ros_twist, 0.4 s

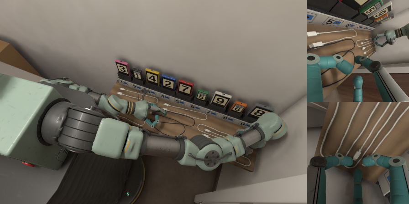R 293 -755 833, 0 0 -100, 99 -11 0, 23, tips 0 -20 133, 17 10 133, -17 9 132. L 306 -354 903, 27 -87 -41, 13 -38 91, 10, tips 0 -1 147, 16 -9 109, -17 -10 108. Base. Camera -49 -455 1705, 44 18 -88, 30 -95 -5

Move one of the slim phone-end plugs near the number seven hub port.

right_twist: {linear: {x: -0.001, y: 0.001, z: -0.012}, angular: {x: 0.00, y: 0.00, z: 0.00}}
right_gripper: {position: 0.023}
right_thumb: {thumb_x: 0.000, thumb_y: 0.000, thumb_z: 0.000}
right_index: {index_x: 0.000, index_y: 0.000, index_z: 0.000}
right_middle: {middle_x: 0.000, middle_y: 0.000, middle_z: 0.000}
left_twist: {linear: {x: 0.000, y: 0.000, z: 0.000}, angular: {x: 0.00, y: 0.00, z: 0.00}}
left_gripper: {position: 0.010}
left_thumb: {thumb_x: 0.000, thumb_y: 0.000, thumb_z: 0.000}
left_index: {index_x: 0.000, index_y: 0.000, index_z: 0.000}
left_middle: {middle_x: 0.000, middle_y: 0.000, middle_z: 0.000}
cmd_vel: {linear: {x: 0.000, y: 0.000}, angular: {z: 0.000}}
